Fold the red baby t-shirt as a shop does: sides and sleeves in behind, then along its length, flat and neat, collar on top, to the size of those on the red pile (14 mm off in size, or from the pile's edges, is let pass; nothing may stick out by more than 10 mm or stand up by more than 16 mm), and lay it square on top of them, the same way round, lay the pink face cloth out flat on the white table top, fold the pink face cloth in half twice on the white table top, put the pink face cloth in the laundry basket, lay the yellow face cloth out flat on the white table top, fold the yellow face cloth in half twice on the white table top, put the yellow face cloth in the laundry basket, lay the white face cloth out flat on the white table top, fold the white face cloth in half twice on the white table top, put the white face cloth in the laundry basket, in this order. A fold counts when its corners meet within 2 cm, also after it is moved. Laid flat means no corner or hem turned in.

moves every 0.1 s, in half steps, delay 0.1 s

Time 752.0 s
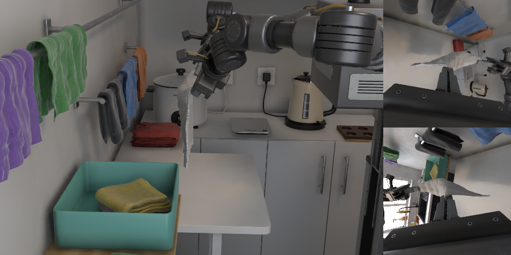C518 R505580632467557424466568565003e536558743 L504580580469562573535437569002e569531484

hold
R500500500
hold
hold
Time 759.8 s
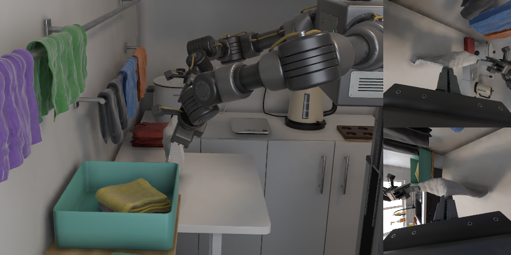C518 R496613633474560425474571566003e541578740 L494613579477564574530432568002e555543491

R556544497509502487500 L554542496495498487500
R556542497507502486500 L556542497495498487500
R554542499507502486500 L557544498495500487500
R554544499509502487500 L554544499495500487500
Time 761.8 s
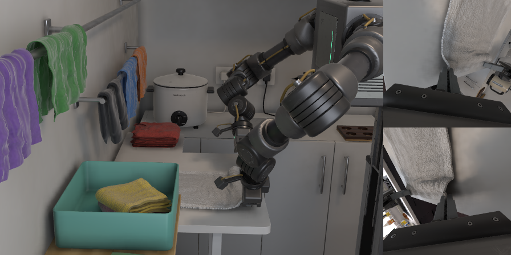C518 R544657631499579438502562579003e553601736 L542657578502578562503438578002e560563490

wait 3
R501498498 L501500498
hold
L501500498
R501500498
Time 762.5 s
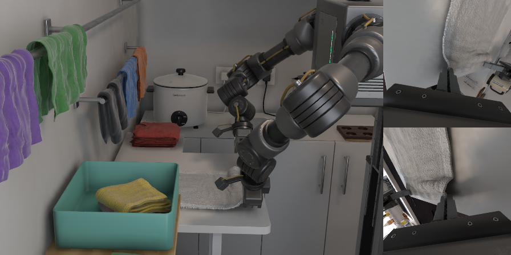C518 R544657631499579438502562579003e553601736 L542658577502578562503438578002e560563490

hold
hold
R506500502 L503500502500498500500
R510500502502502501500
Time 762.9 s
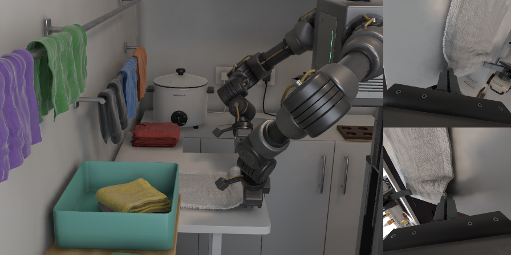C518 R544657631499579438502562579003e553601736 L542658577502578562503438578002e560563490

R515502503 L506500502
R516502501502500501504 L504498501498498499510
R510500500500500500500 L503498502498500499505
R503498499500500500507 L499498502500500500505
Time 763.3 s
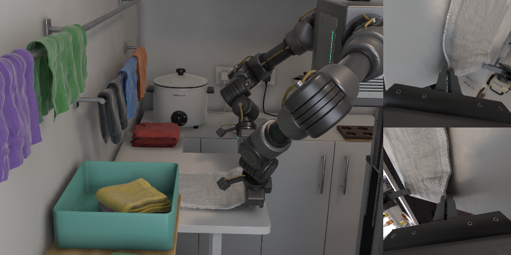C518 R547658631498579439502561579003e553602736 L543657578502579562502438579012e561563490

L500498500500500500500
hold
hold
R502498501500500500506 L502500501500500500505
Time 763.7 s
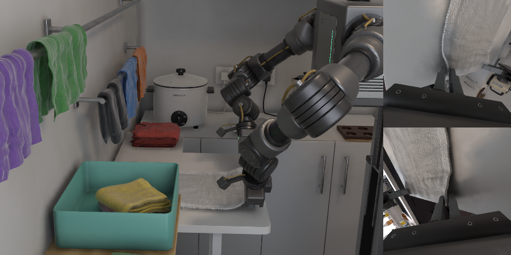C518 R547657631498579439503561579010e553602736 L543657578502579562502438579011e561563489

hold
R499498504 L501498498499500502500
R502500518507500500500 L500500483492500502500
R505500535516500501500 L502500465484500501500
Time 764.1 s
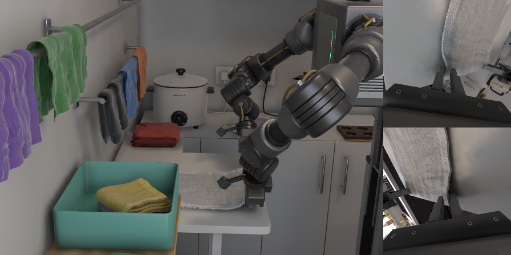C518 R547657632498579439503561579016e553602736 L543657577501579561502439579016e561563489

R509500547524500500500 L504498452476500500500
R507492549528500498500 L504492449471500499500
R501466537531500497500 L497466462470500501500
R494444523530500499500e415410441 L493444475470500501500
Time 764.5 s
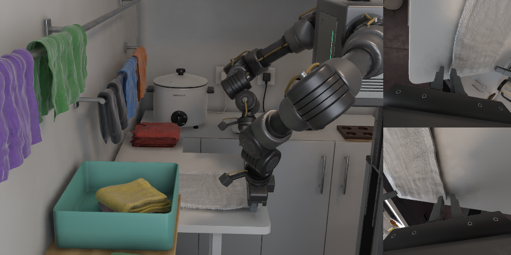C518 R548656640498588452503548588016e549597736 L544656569501588548502452588016e561559488

R493452510520500499500e434424452 L492452490480500501500
R497478505510500500500
hold
L501498503
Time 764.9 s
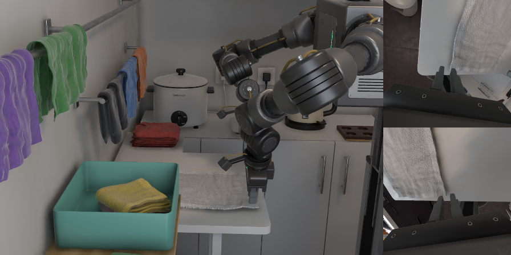C518 R547649642498593463503537593016e538584728 L543649566501593538502462593016e558552489

hold
hold
hold
hold
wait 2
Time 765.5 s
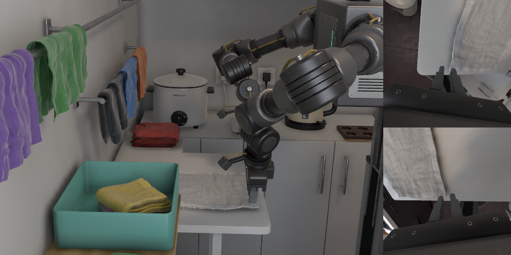C518 R547649643498593463503537593016e537584728 L543649567501593538502462593016e558552490

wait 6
R484496499505514496505e484476489 L486496503495486497505
R470492498508528491510e471454475 L471492507490472493510
R459488496510536490500e464438468 L462488510487464491500
R459490496511536488509e468444466 L462490510488464489513
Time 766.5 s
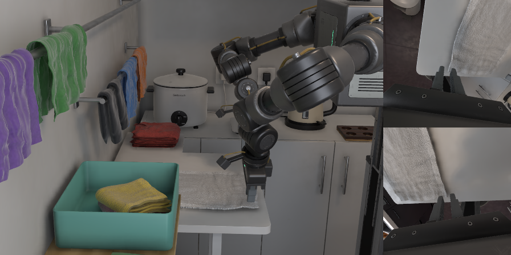C518 R545648642497594465512535593022e535580726 L541648567500594535494465594018e555551492

R456488496512538489500e472450463 L462488510490464490500
R461488497511538491505e476454464 L464490509490462490505
R461488497511538491500e480458466 L464488507487462491500
R462488495510536490505e481454465 L465488508487462491505
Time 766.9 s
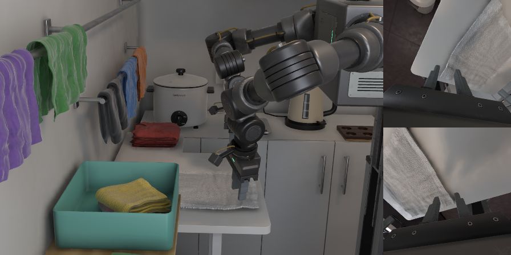C518 R536646642497596473537526589036e529570719 L533646569498596528468473591036e548548498

R459490496511536488500e481452460 L464488509488464489500
R458490498510536490505e483450464 L464490509488464489505
R461488497511538491500e486458464 L464490509488464489500
R461490497511538491500e491476467 L463490508489462492500
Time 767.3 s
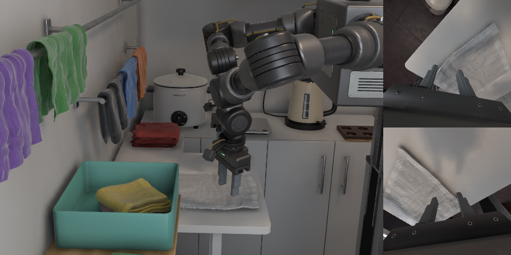C518 R529644641498598481560516578046e526561712 L526644570499598519445484582046e540545506

R455500495508538491500 L456500511490462493500
R449514493506536495500 L450514512493462495500
R444522493505538496500 L446522514492462497500e471508545
R442524492505538496500 L444524514492462497500
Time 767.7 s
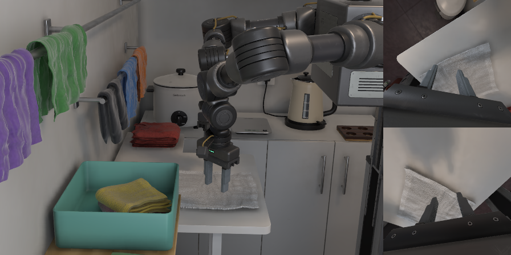C518 R520644640500599487579508561046e524558706 L518644572500599513425492566046e535544514

R442522492504538498500 L444522514494462498500
R444522493504538498500 L445522513494462498500
R444522493504538498500 L446522511494462498500
R442522492505538496500 L445522513492462497500
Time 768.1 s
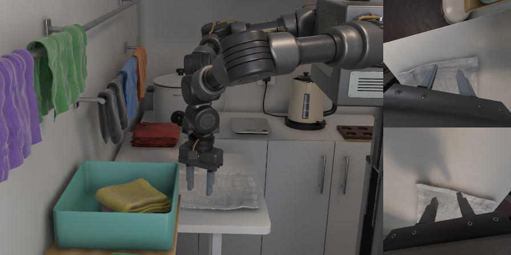C518 R509649638499600490592505539046e524561700 L507649575500600508411496545046e529547522

R441522493507538497500 L445522513491462499500
R442522492507538497500 L444522514493462500500
R444522493506538499500 L445522513494462498500
R448520491504536498500 L450520512494464498500
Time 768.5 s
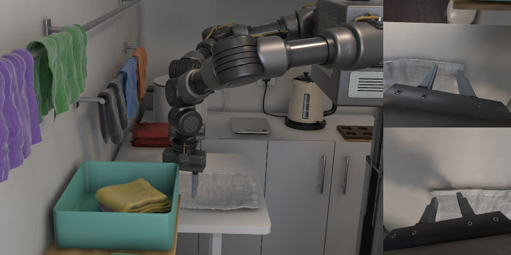C518 R497653637500600495599501514046e525563690 L496653577500600503402499520046e525551532

R466514493503524499500 L467512509496476499500
L487506505
hold
R501498503
